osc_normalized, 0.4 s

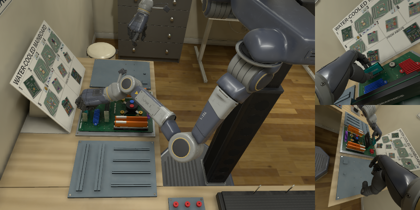R 384 -305 162, 0 0 -100, 50 87 0, 32, tips 15 15 109, 16 80 109, 6 44 74, -10 40 66, -21 39 60. L 595 39 65, 34 -8 -94, -94 0 -35, 17, tips 15 -31 124, 24 -63 125, 6 -63 125, -10 -40 65, -22 -39 59. Base. Camera 424 746 825, -12 -69 -72, -99 6 10

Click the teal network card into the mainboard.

[0.000, 0.000, 0.000, 0.000, 0.000, 0.000, 0.33, 0.000, 0.000, 0.000, 0.000, 0.000, 0.000, 0.000, 0.000, 0.000, 0.000, 0.000, 0.000, 0.000, 0.000, 0.000, 0.000, 0.000, 0.165, 0.000, 0.000, 0.000, 0.65, 0.000, 0.000, 0.000, 0.000, 0.000, 0.000, 0.000, 0.000, 0.000, 0.000, 0.000, 0.000, 0.000, 0.000, 0.000, 0.000, 0.000, 0.000]
